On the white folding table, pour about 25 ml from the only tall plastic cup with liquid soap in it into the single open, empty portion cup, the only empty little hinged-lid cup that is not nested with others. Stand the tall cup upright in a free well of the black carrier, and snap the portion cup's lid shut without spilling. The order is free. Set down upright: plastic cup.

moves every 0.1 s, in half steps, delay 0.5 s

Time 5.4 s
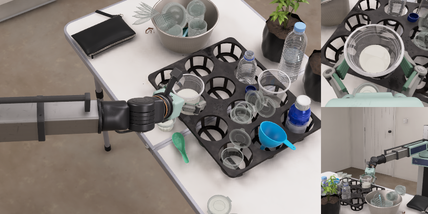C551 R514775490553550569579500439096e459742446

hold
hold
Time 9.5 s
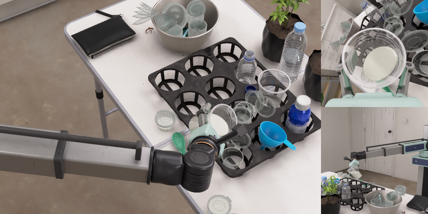C551 R529762456525536590557570456072e490739407

R500504500509498512500
hold
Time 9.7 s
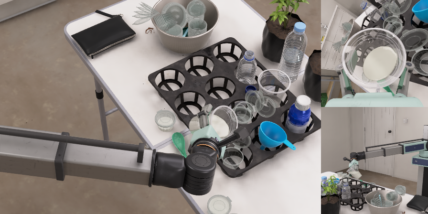C551 R530762456524534591553574459072e492740406

R500500500504500505500
R500498500
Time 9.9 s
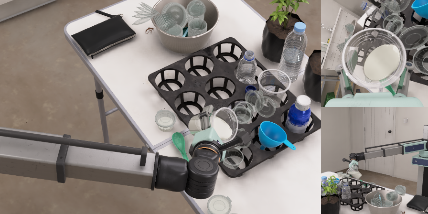C551 R530763455522531593549579462072e493742405

R500498500501500503500
R500498500501500503500
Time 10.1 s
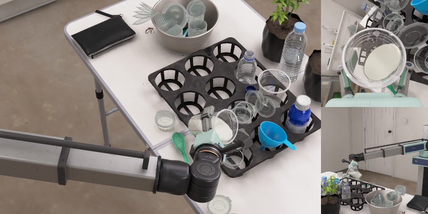C551 R530763455520528594545582465072e494744404

hold
R500498500
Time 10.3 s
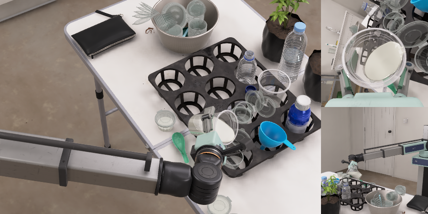C551 R530763455519527594544584467072e494744404

R500498500502500501500
hold
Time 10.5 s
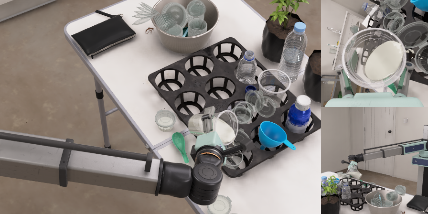C551 R530763455519527594543584467072e494744404

hold
R500498500502500501500
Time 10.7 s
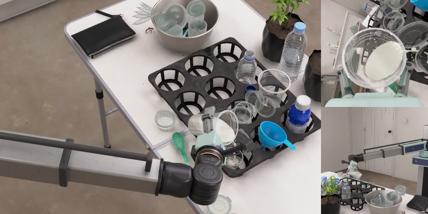C551 R530763455519527594542584467072e495744404

hold
R500498500501500503500
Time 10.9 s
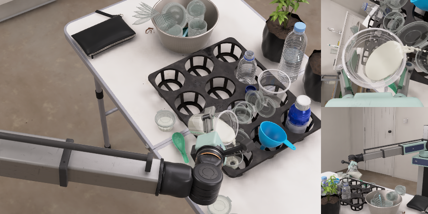C551 R530763455519527594542585467072e495744404

hold
hold
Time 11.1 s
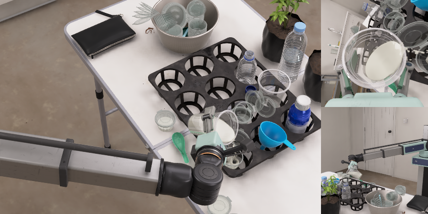C551 R530763455519526595542585468072e495745404

R500498500502500501500
hold
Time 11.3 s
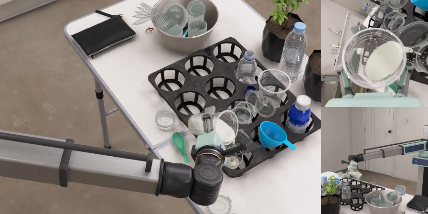C551 R530763455519526595542585468072e495745404

hold
R501498498
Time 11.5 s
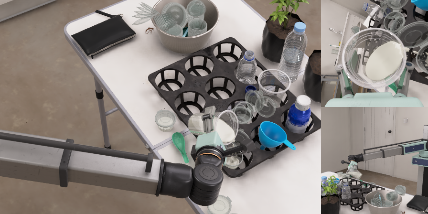C551 R530763455519526595541585468072e495744404

R501498498501500503500
hold
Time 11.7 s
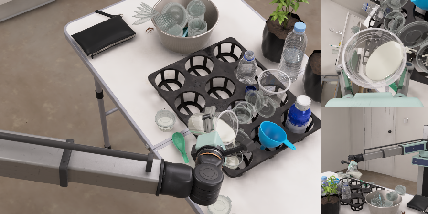C551 R530763455519526595541586468072e495744404

R500498500
R500498500502500501500
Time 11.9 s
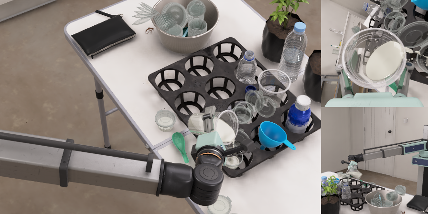C551 R530763455519526595541586469072e495745404

hold
hold
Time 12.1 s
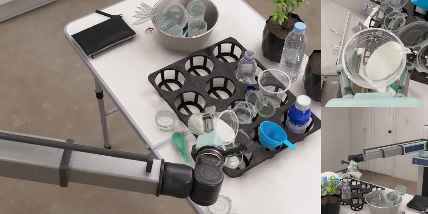C551 R530763455519525595541586469072e495745404

hold
R500500500498500499500
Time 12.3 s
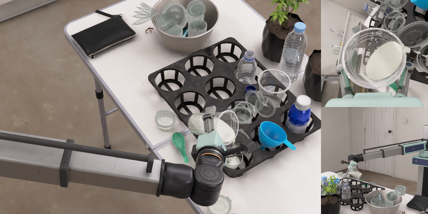C551 R530763455518525595540586469072e495745404

R499502502496500495500
R499502502489500487500
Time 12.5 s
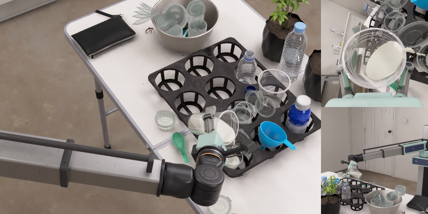C551 R530762455518525595540587470072e495745404

R496500502486500480500
R497496501483500477500
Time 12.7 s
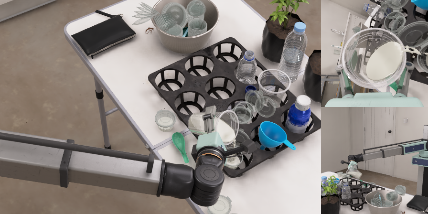C551 R530762455518525595540587470072e495745404

R497494501484500479500
R500494500489500487500
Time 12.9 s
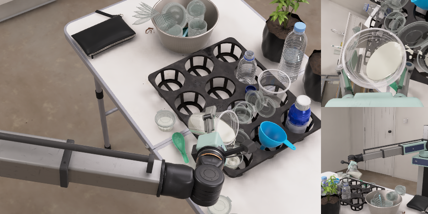C551 R530762455518525595540586469072e495745404

hold
R500498500
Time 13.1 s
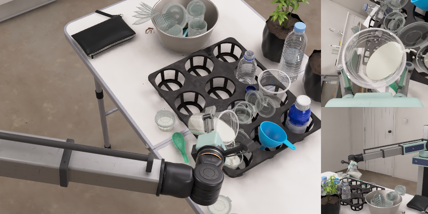C551 R530763455519528594544584467072e494743405

hold
hold
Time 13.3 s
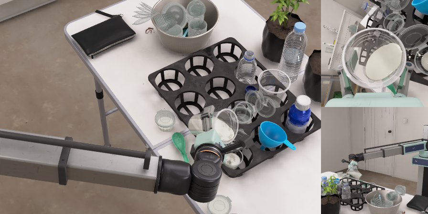C551 R530762455521531593549578463072e493741405

hold
hold
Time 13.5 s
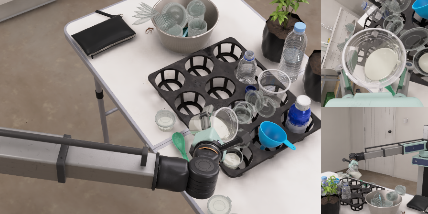C551 R530762456523533592552575460072e492740406

hold
hold
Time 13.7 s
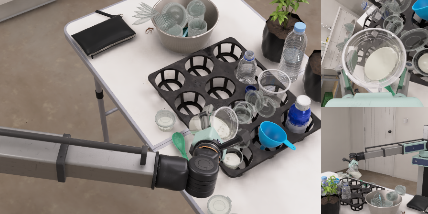C551 R530762456523533592552575460072e492740406

hold
hold
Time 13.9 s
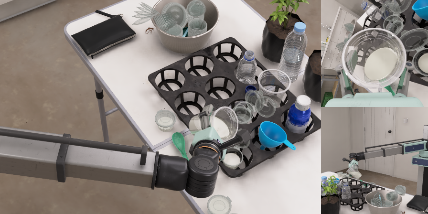C551 R530762456523533592552575460072e492740406

R496498507498500496500
R494498515493500489500
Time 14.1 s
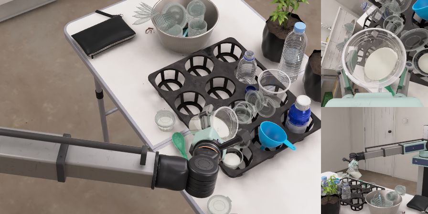C551 R530762456523533592552575460072e492740406

R487496530486500480500
R482494543479500472500
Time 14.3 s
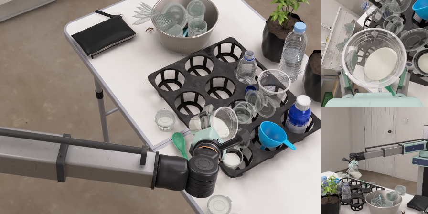C551 R530762456523533592552575460072e492740406

R479492553475502467500
R476492558473500463500
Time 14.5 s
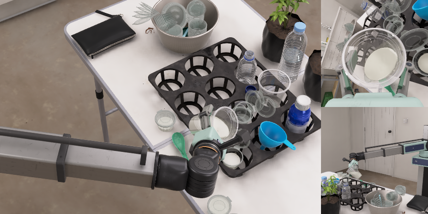C551 R530762456523533592552575460072e492740406

R475492559473500463500
R477490560473500463500
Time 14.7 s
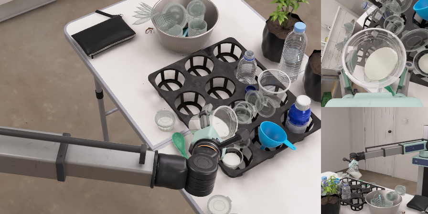C551 R529762457524535591555572458072e490739408

R477490560473500463500
R477490560471500462500
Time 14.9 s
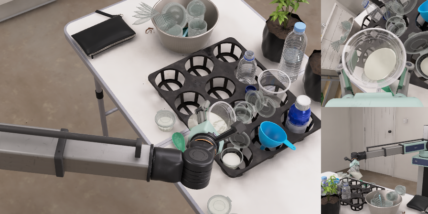C551 R528761461527538588561564454072e486736414

R478492559471500462500
R476492558473500463500
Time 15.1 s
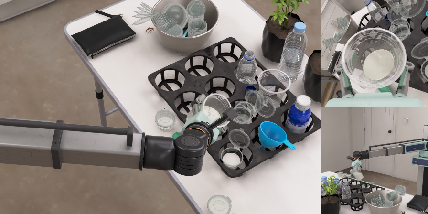C551 R526761466532542585567553448072e482734420

R476502558475500467500
R477514556479500472500
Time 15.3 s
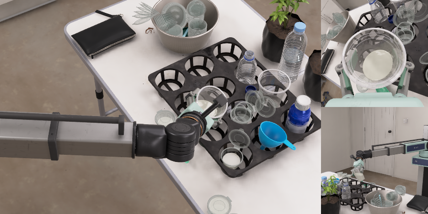C551 R524760471536546581573541445072e477732426

R481538545486500480500
R485560533
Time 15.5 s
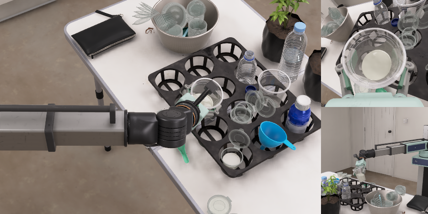C551 R522759477542548577576527442072e472730433

R492570518498500496500
R497568510
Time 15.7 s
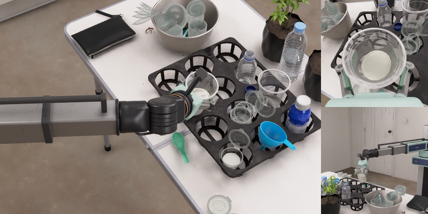C551 R520759481547550573579514440072e467729439

R499552502
R500534500
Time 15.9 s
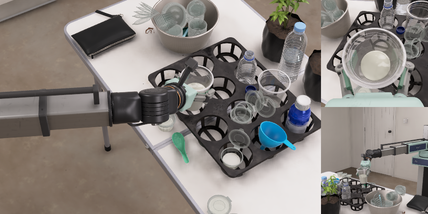C551 R518760486551550570579504439072e464731444

R500516500
hold
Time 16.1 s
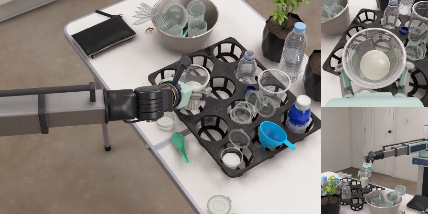C551 R517766489552550569579500439072e463736446

hold
hold
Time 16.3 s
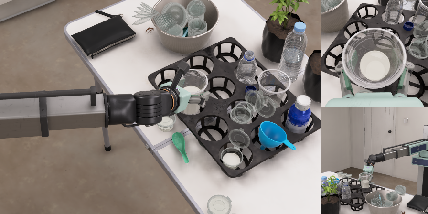C551 R517772490553550569579500439072e463741447

R498500499500500500524
hold
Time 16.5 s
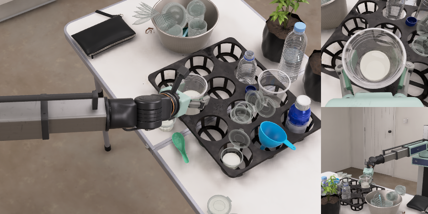C551 R517774490553550569579500439072e463742447

hold
hold
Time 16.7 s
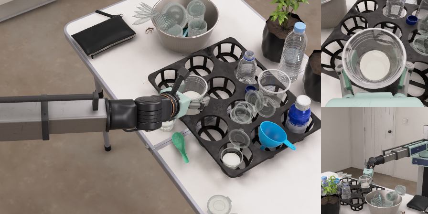C551 R517775490553550569579500439072e463743447

hold
hold
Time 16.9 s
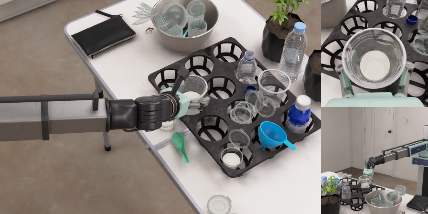C551 R517775490553550569579500439072e463743447

hold
R494496490
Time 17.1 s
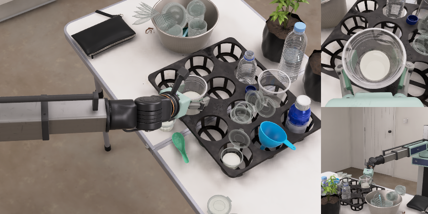C551 R517775490553550569579500439085e463743447

R484488479
R473472463
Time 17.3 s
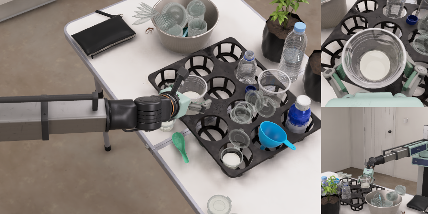C551 R517775490553550569579500439096e463743447

R466456455496500502500
R465436452493500505500
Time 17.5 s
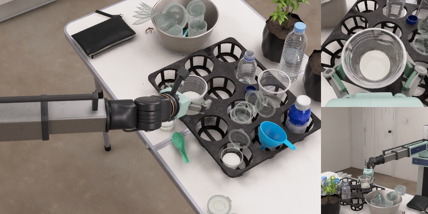C551 R517775490553550569579500439096e463743447

R473420450491500508497
R496420447484500512500
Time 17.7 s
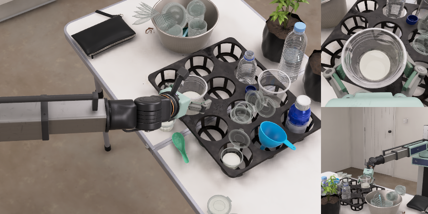C551 R516775489553550569579500439096e462742445

R522430441479500516465
R555452433473500519500
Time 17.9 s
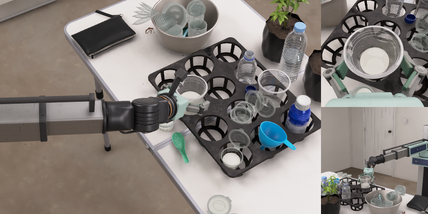C551 R514772486553550569579500439096e459739442

R578472425470500524460
R586488423467500525460
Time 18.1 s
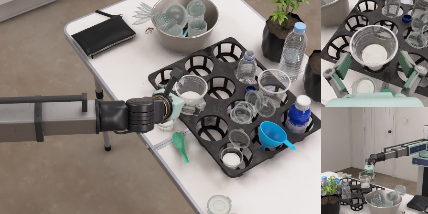C551 R511766482552553568579500439096e456732439

R582498430470500524460
R564502445476500518475
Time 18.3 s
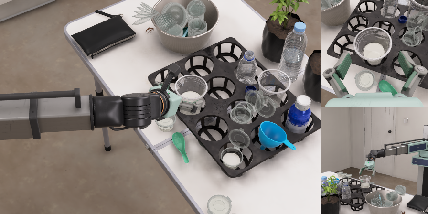C551 R510759477550557565579500439089e458724437

R545502461483500513500
R524502479
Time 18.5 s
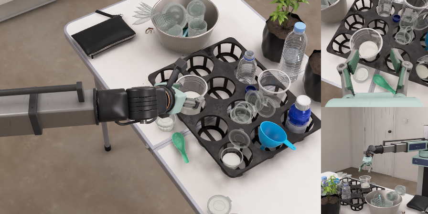C551 R515755471546565560579500439057e467717434

hold
R501500498497502501500
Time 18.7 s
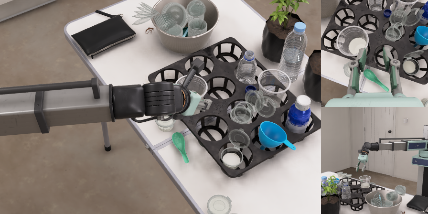C551 R523754464541574554580500439014e477712432

R500500500
hold
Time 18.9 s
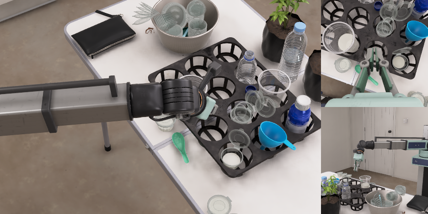C551 R528755460536580548580501439000e484710431

hold
R516502500495496504500
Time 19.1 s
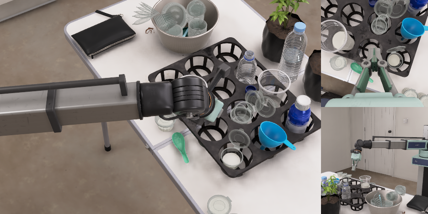C551 R530755458535582546580501439000e486710430

R534504501489492507500
R562508501479486513500
